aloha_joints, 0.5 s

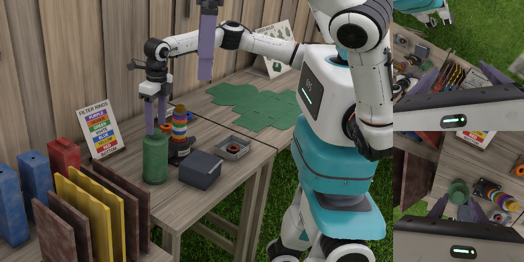R joints 100 20 -99 65 -80 89 70, 574 -138 210, 0 0 -100, -44 -90 0, 63. L joints 154 17 -138 51 -33 115 -160, 448 240 573, 0 0 -100, 0 100 0, 128. Torso joints 400. Base. Camera 477 962 822, -3 -87 -49, -100 0 6
[2.687, 0.298, -2.413, 0.882, -0.572, 2.012, -2.797, 1.00, 1.738, 0.357, -1.727, 1.137, -1.391, 1.549, 1.218, 0.49, 0.400, 0.000, 0.000, 0.000]

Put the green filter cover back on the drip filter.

[2.687, 0.298, -2.413, 0.883, -0.572, 2.012, -2.797, 1.00, 1.697, 0.360, -1.742, 1.148, -1.415, 1.503, 1.221, 0.49, 0.400, 0.000, 0.000, 0.000]
